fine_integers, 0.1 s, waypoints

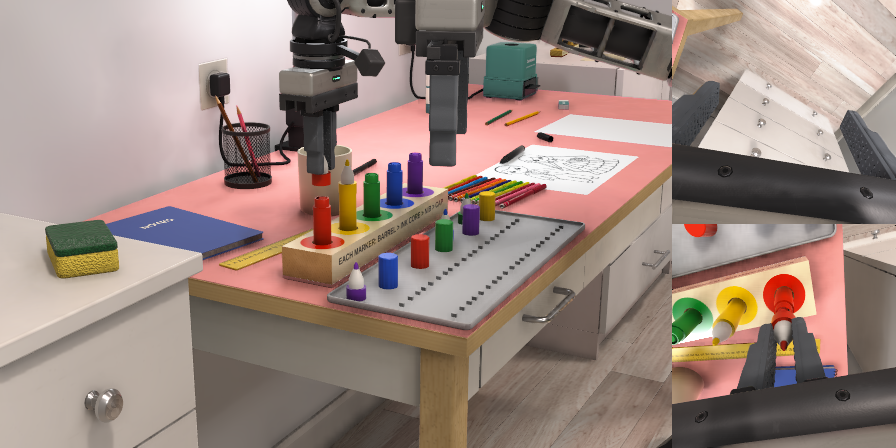R 566 -50 900, 0 0 -100, 33 94 0, 16. L 376 322 1022, 0 0 -100, 0 100 0, 110. Base. Camera 306 1178 1212, 18 -94 -30, -98 -19 -1
56609,-4974,89991,-5310,-30962,27,1604,37613,32156,102176,-18,31410,4,11000,0,0,0

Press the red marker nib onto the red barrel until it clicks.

56615,-4992,88035,-5294,-31051,-26,917,37538,32218,102216,-19,31412,1,11000,32,13,6
